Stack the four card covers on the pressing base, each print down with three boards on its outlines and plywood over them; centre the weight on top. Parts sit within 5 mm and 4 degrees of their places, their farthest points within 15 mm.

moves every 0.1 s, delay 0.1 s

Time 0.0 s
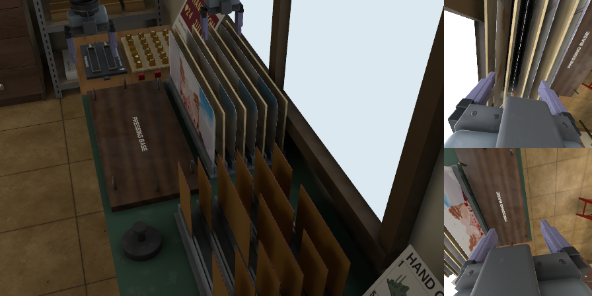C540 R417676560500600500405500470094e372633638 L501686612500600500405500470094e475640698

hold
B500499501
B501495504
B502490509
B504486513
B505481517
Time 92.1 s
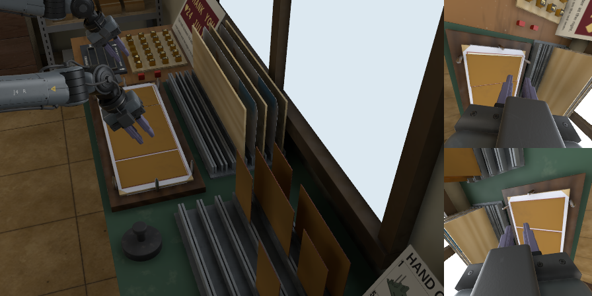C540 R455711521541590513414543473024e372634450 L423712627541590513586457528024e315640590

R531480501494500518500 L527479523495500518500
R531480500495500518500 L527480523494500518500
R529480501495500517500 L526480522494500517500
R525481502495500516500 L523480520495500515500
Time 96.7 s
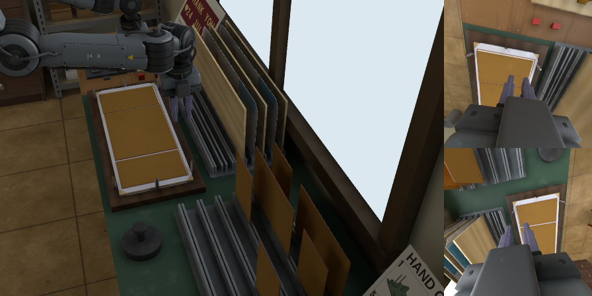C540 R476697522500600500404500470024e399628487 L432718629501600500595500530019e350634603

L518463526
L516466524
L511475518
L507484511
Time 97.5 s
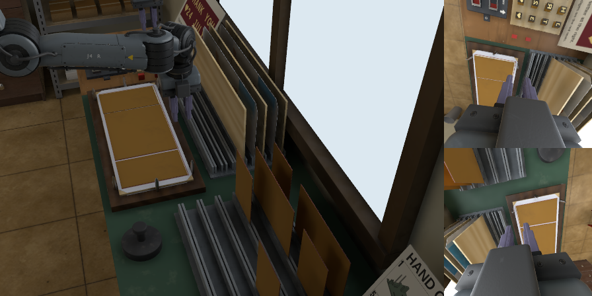C540 R476697522500600500404500470024e399628487 L442697644500600500595500530024e359629611

hold
hold
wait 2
B502497500
B506490500
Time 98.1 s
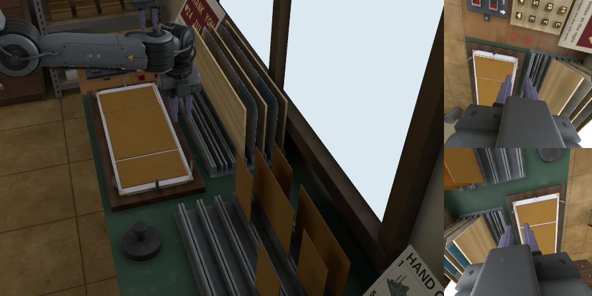C540 R476697522500600500404500470024e399628487 L442697644500600500595500530027e359629611

B513481500
B519472501
B525463501
B530456501
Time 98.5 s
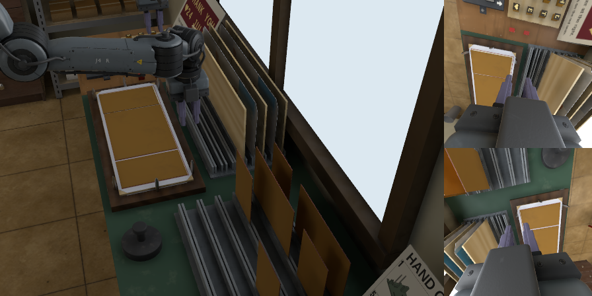C540 R483697516500600500405500470024e406628481 L449697638500600500595500531027e366629605

L502500498 B533451501
B535449501
B535448501
B535449501
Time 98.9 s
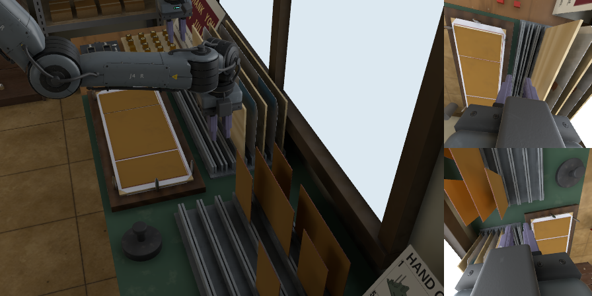C540 R503697501500600500405500470024e426628466 L469697622500600500595500531027e385629589

B533452501
B529457501
B525463501
B520471500
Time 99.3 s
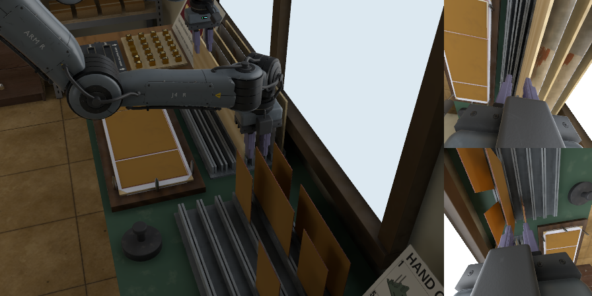C540 R524696485500600500405500470024e447628450 L489697606500600500595500531027e406629573

B514480500
B507489500
hold
hold
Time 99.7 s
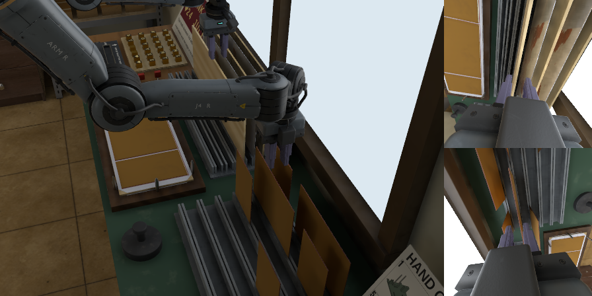C540 R534696477500600500405500470024e456628442 L498697599500600500595500531027e415629566

hold
hold
hold
hold
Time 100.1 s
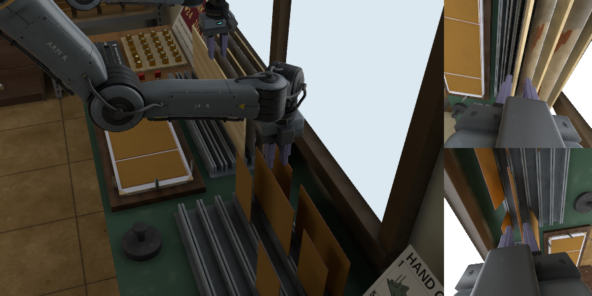C540 R533697478500600500405500470024e456628443 L498697599500600500595500531027e415629566

hold
L499506501
L497512502
L498517502
L499520501
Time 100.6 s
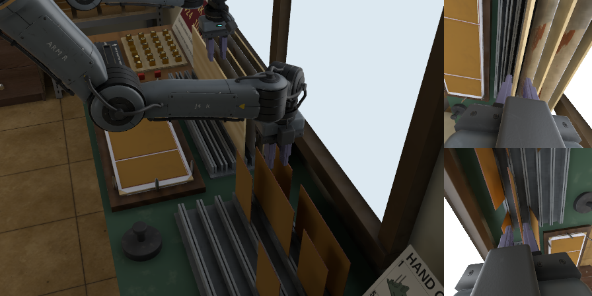C540 R533697478500600500405500470024e456628442 L497699600500600500595500531027e415629566

L500518500
L500515500
L500508500
hold
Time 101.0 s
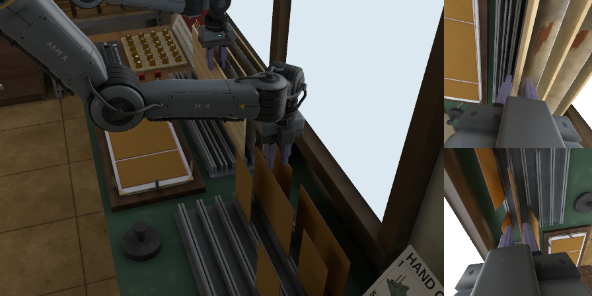C540 R533697478500600500405500470024e456628442 L497707600500600500595501531027e417628567

hold
L500500500500500500473
hold
hold
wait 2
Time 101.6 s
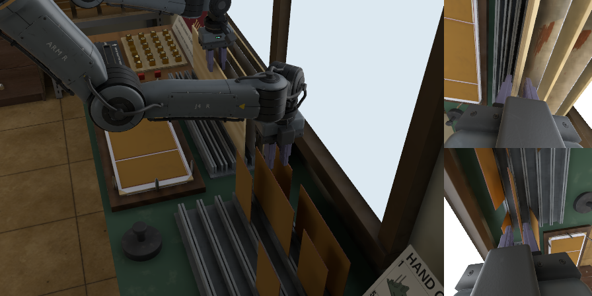C540 R533697478500600500405500470024e456628442 L497708600500600500595500531026e417628567

hold
hold
hold
L500499500
L500495500
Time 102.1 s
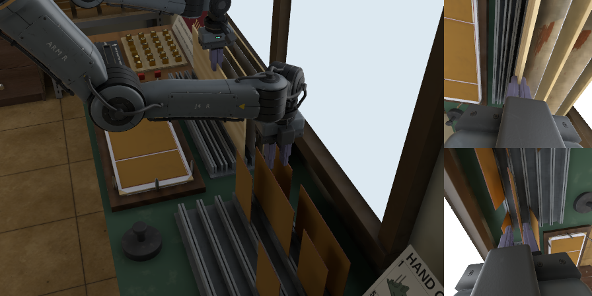C540 R533697478500600500405500470024e456628442 L497708600500600500595500531006e417628567

L500489500
L500481500
L500476500
L500478501
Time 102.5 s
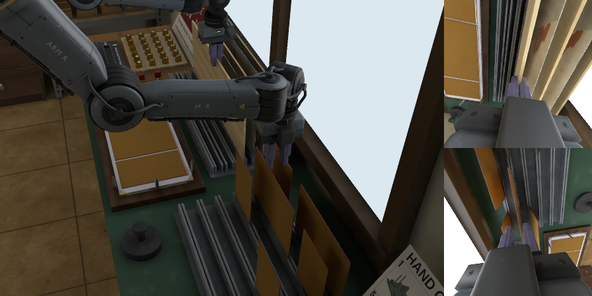C540 R533697478500600500405500470024e456628442 L497702600500600500595500531006e415629566

L501484501
L501492500
hold
hold
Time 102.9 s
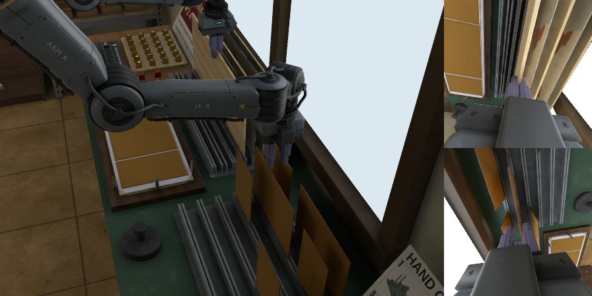C540 R533697478500600500405500470024e456628442 L497697600500600500595500531006e414629566

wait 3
L500498501
hold
hold
L500499501
hold
hold
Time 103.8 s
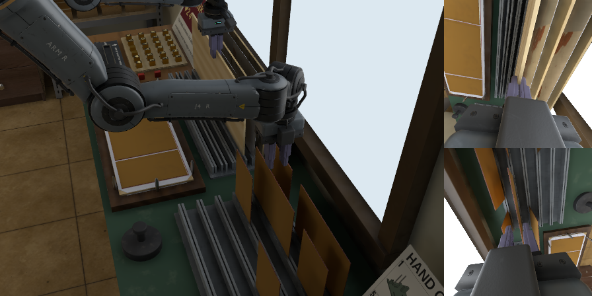C540 R533697478500600500405500470024e456628442 L497697600500600500595500531006e414629566

L494496497501500498500
L486494492502500496500
L473493486502500494500
L465489482502500491500
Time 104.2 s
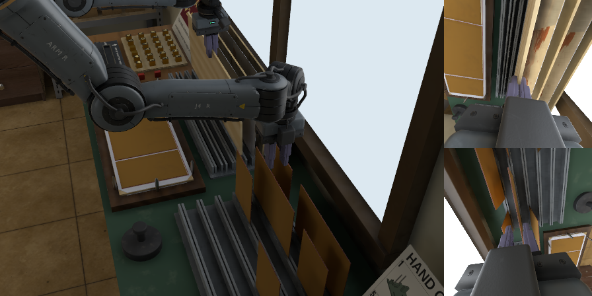C540 R533697478500600500405500470024e456628442 L492695598504600502595496531006e409632564

L459487479503500490500
L457487478504500489500
L456489479504501488500
L456494479504501488500
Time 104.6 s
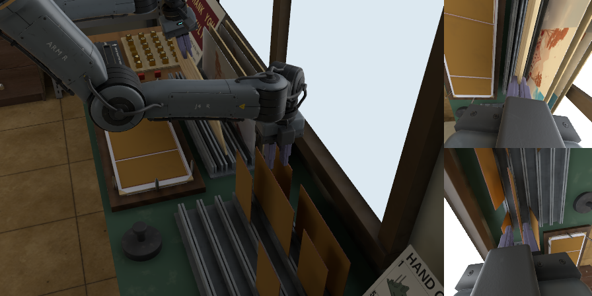C540 R533697478500600500405500470024e456628442 L474690588521598507593478530006e382640553

L456502480504500487500e437491461
L456509482504500486500e441482452
L455512484504500486500e442475457
L456512484504499486500e441471473
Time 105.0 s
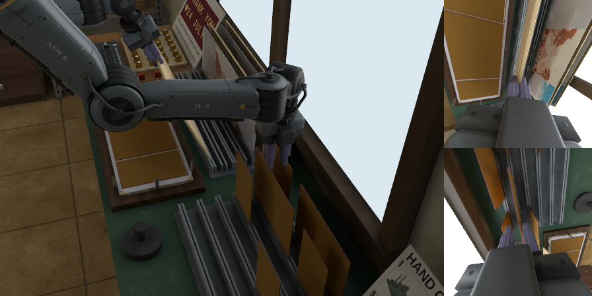C540 R533697478500600500405500470024e456628442 L454692579541590513586457527006e354636535

L457511485504500486500e446469481
L461510485504500487500e452470491
L471507488503500490500e462477504
L482504493502500494500e477485506
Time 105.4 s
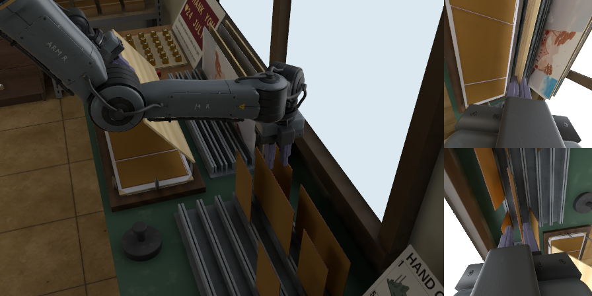C540 R533697478500600500405500470024e456628442 L436698572558579519576439525006e330623526

L492501498501500497500
hold
L500500500501500499500
hold
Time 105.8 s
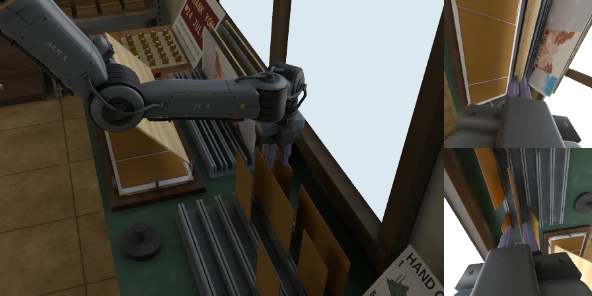C540 R533697478500600500405500470024e456628442 L433698571560577519573436524006e324619527

hold
L500504500500500497500
L499510500501500496500
L497517500502500496500
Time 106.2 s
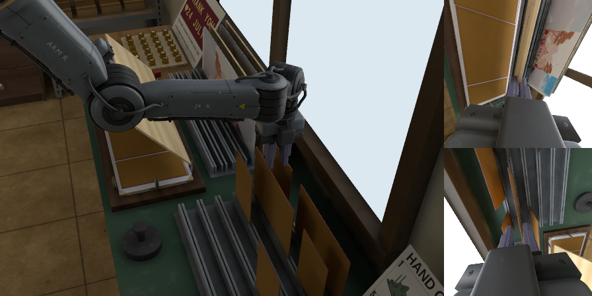C540 R533697478500600500405500470024e456628442 L432700571562576520572435524006e324619527

L497522499502500495500
L497523499501500495500
L498520499501500496500
L501514500
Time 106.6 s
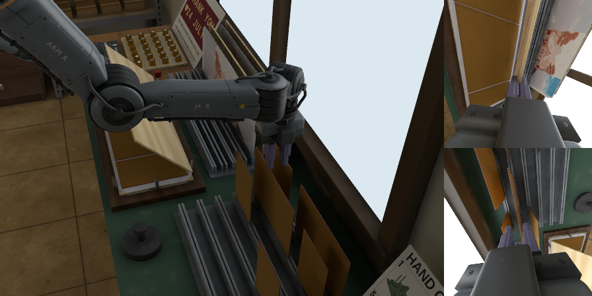C540 R533697478500600500405500470024e456628442 L431710571567571521568430522006e325620528

L503510501500500500528
hold
L501500501
hold
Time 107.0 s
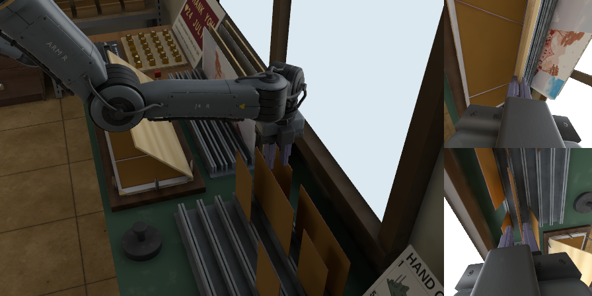C540 R533697478500600500405500470024e456628442 L432714571567571521568430522007e328622529

hold
hold
L499501500
L495506498
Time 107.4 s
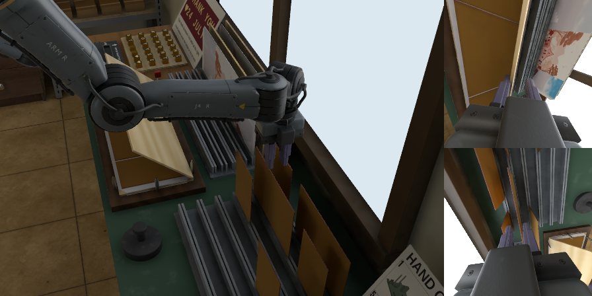C540 R533697478500600500405500470024e456628442 L432714571567571522567429522034e327622529

L490513497
L485520495
L482524495
L482527495
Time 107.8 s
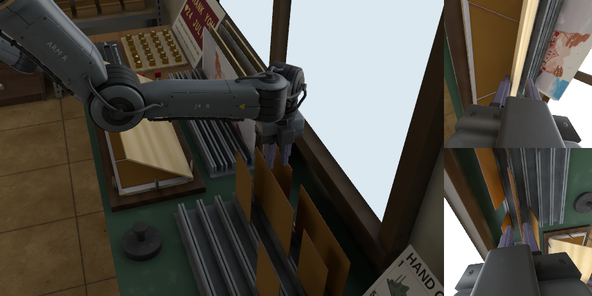C540 R533697478500600500405500470024e456628442 L427721569567571522567429522034e327622529

L484528495
L487527496
L490526497
L493523498
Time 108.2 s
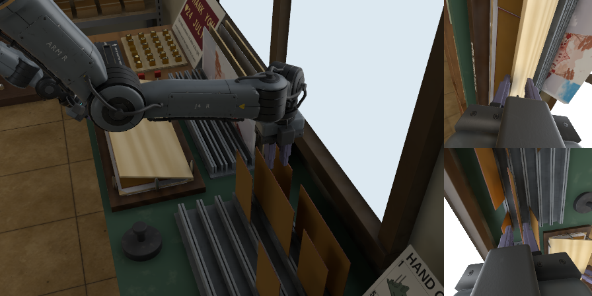C540 R533697478500600500405500470024e456628442 L420733567567571522567429522034e330624531

L494519498
L491512497
L489505496
L488494496
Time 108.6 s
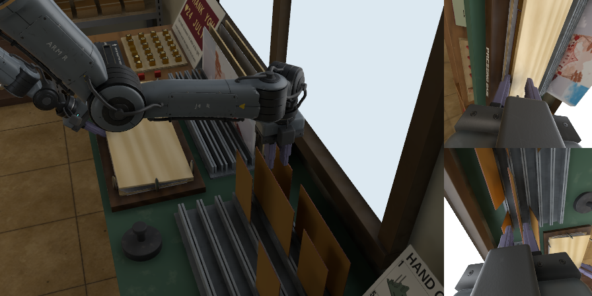C540 R533697478500600500405500470024e456628442 L416740566567571522567429522034e333627533

L490483497
L495471499500500501500
L502463501499500503500
L517466507497500508500e489491497
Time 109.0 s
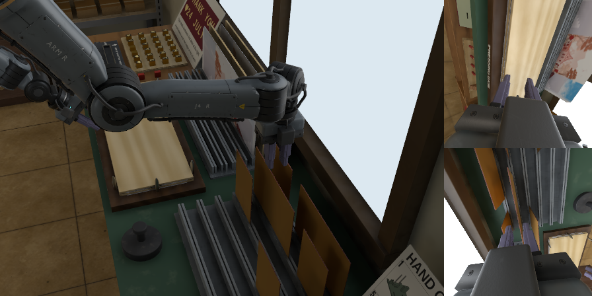C540 R533697478500600500405500470024e456628442 L413731565566572521568430522034e327622530

L531472513496500512500
L540474517496500513500
L541475516496500514500
L540476516495500515500
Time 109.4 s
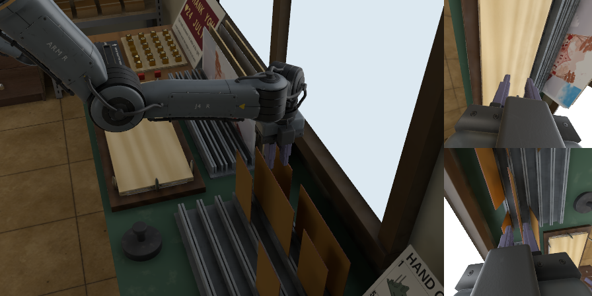C540 R533697478500600500405500470024e456628442 L427718571553583517579445526034e327622530

L540476516495500516500
L540476517495500516500
L540476516495500515500
L541478517496500514500
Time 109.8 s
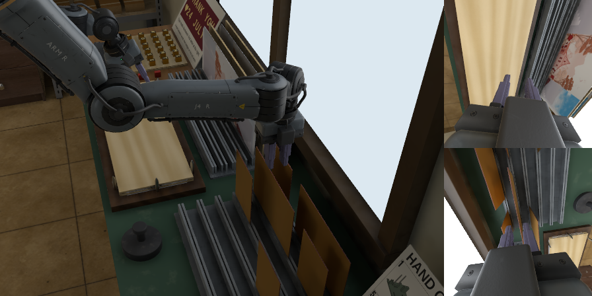C540 R533697478500600500405500470024e456628442 L445707578532594510590466529034e344633536

L542480517496500513497
L545484518496500512500
L546488519497500510495
L547492519498500507500
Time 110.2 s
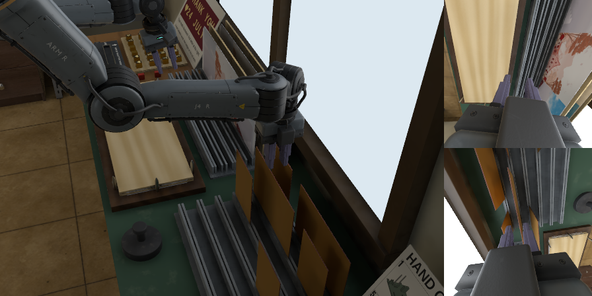C540 R533697478500600500405500470024e456628442 L465699586514599504594486530034e370640548

L548496519498500505500
L549498519499500504497
L549498520499500504494
L547498519499499504500
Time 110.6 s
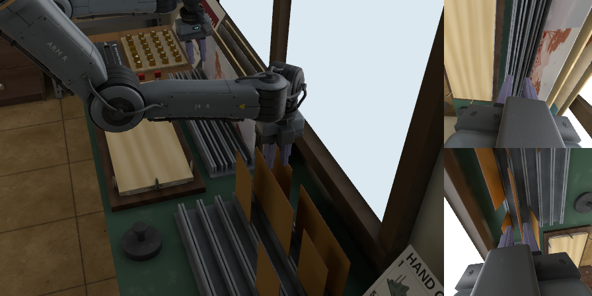C540 R533697478500600500405500470024e456628442 L486697595505600502595495531023e396638560

L544498517499499503500
L533499513499500502500
L520499509
L508500504500500501500
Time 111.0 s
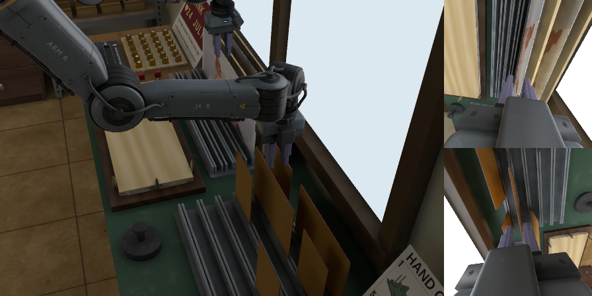C540 R533697478500600500405500470024e456628442 L503696602500600500595500532023e418627568

hold
hold
L500501499
hold
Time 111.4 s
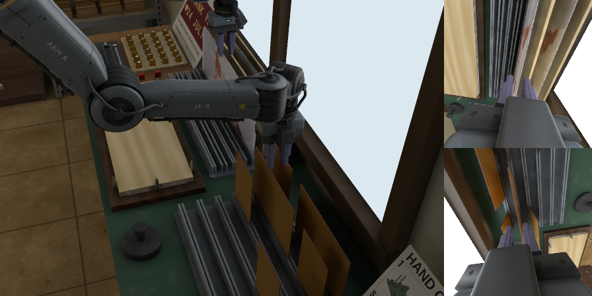C540 R533697478500600500405500470024e456628442 L504696603500600500595500532023e422624570

B500501500
B497506500
B493514500
B488524500
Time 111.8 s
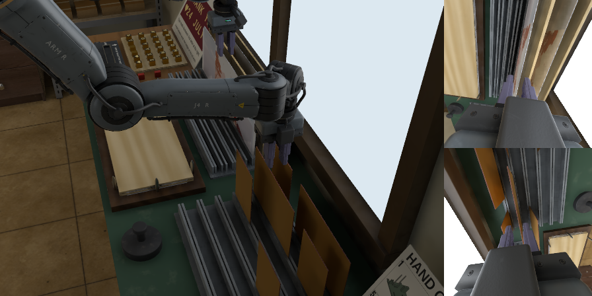C540 R532696479500600500405500470024e455628443 L503696604500600500595500532023e421624570

B483534500
B480543500
B477549500
B474553500
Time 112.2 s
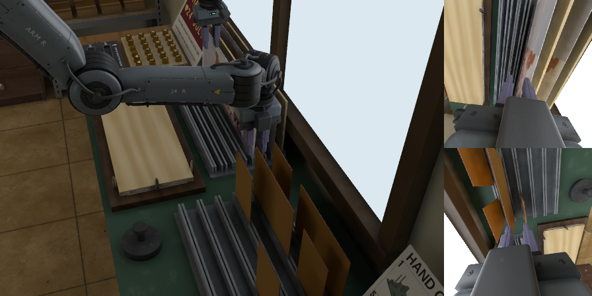C540 R519697492500600500405500470024e444628455 L491697617500600500595500532023e410624582

B472557499
B472558499
B472557500
B473555500
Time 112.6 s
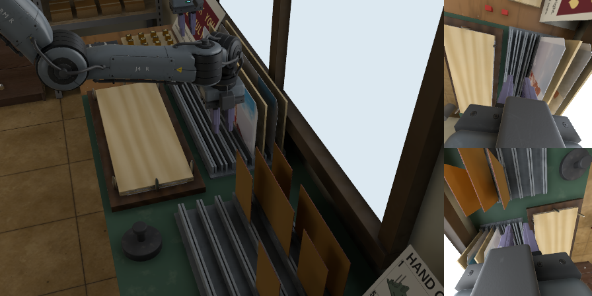C540 R500697513500600500405500470024e425628475 L471696637500600500595500532023e391624602

B475551500
B478545500
B482537500
B486529500
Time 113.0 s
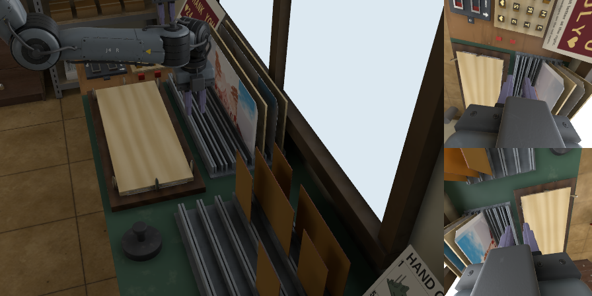C540 R483697530500600500405500470024e407628493 L454696655500600500595500532023e373624620

B491520500
B496510500
hold
hold
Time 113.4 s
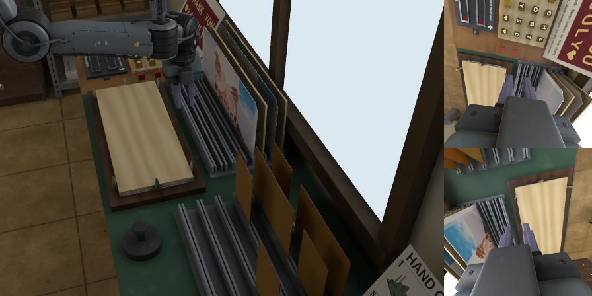C540 R477697536500600500405500470024e400628501 L449696661500600500595500532023e366624628

hold
hold
hold
hold
R494504502501500498500 L496503495500500498500
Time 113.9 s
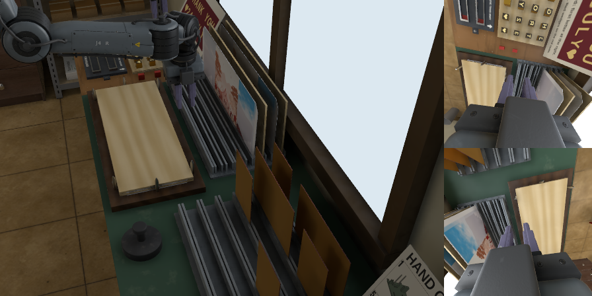C540 R478697536500600500405500470024e401628501 L449696661500600500595500532023e367624628

R486508504502500495503 L490508490501500497500
R474515506502500491500 L480515482502500495500
R467520510503500488504 L476519476503500492503
R461523512504500487500 L472522471503500490500
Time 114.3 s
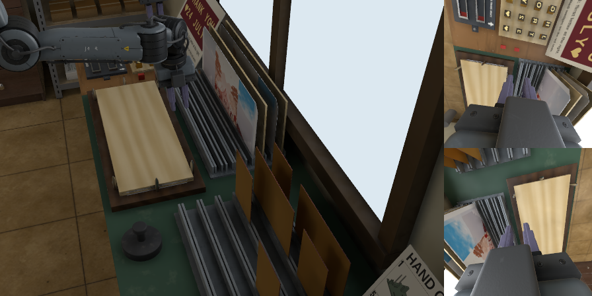C540 R472700538508600502405508470025e392633496 L445700656505600502595495531023e359630624

R459523513505500485500 L471522470503500490500
R458523515505500485500 L470523469503500490500
R457523515505500485503 L470523469503500489504
R458523514506499485500 L470523469504500489500
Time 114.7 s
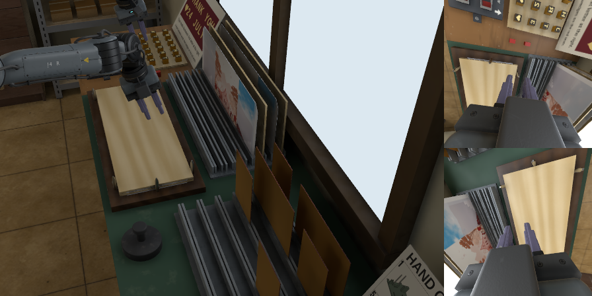C540 R454710544529595508409530471028e378636476 L432710643520598506593479531026e337639613

R458524512505499485500e499494478 L471522470504501490500e453503486
R458523513505500485500e498498493 L470522470503501490500e456500488
R458522514505500485503e491504507 L470522471503500489500e459497486
R458522512505500485500e484509518 L470523469503500489500e463495485
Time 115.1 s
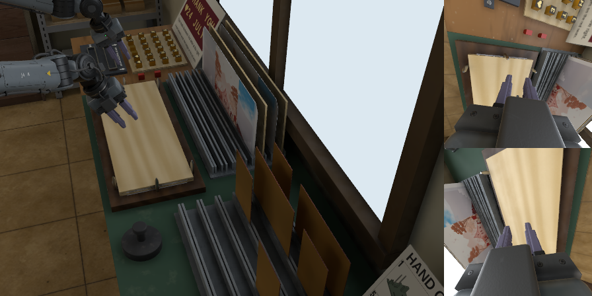C540 R435721550549585516419552474031e376634466 L419719629535593511589463528027e315640605

R462523511504501485500e479511526 L470523469503500490503e468494486
R473525509503501489500 L471523471503500490500
R485527506502500494500 L474524474503500491500
R495524502501500497500 L484526481502500494500
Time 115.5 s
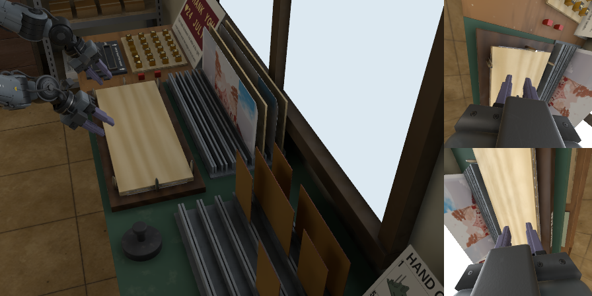C540 R419731554565573521431569478034e368638477 L405730616549586516581448526028e301638599

R500518501 L494527490501500497500
R502510501 L499523498
L500517500500500499500
L500510500
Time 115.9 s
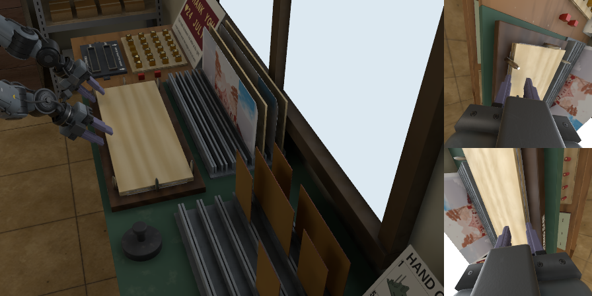C540 R418739555568570522433571479034e365640484 L401741610554582518578443525030e302638597

R499500500
hold
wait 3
L500500499
hold
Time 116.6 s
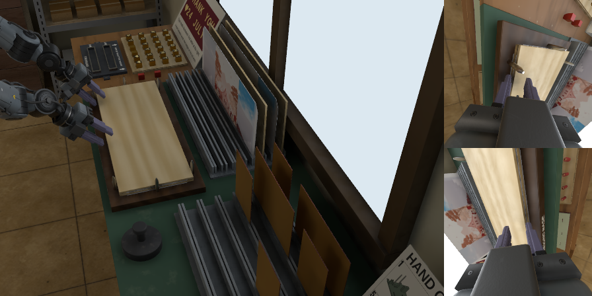C540 R417739555567571522433571479034e365640484 L401744610555582517578442525030e304638597

hold
hold
L502500501
L504500501
L504500501
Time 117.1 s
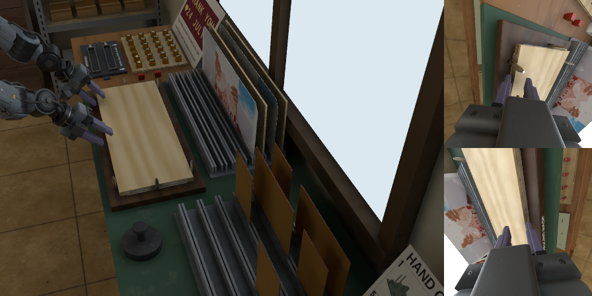C540 R417739555567571522433571479034e365640484 L401744610555582517578442525030e304638597

L503500501
L503500501
L504500501
L504499501
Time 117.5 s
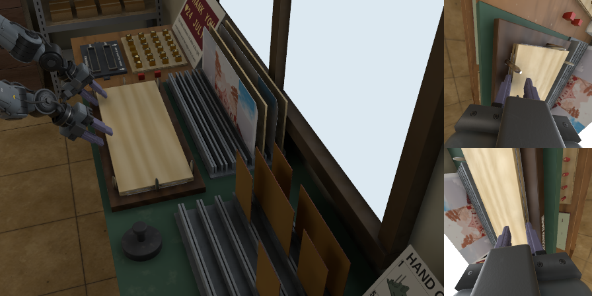C540 R417739555567571522433571479034e365640484 L402744610555582517578443525030e305638597

hold
L504499501
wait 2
L505499502
L507499502
L508498503
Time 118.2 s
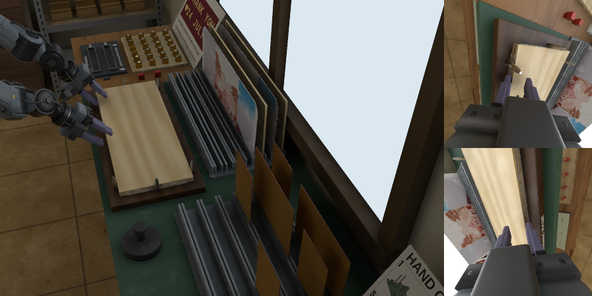C540 R417739555567571522433571479034e365640484 L402744610554582517578443525030e306638597

L509498503
hold
hold
L509498503501500498500
hold
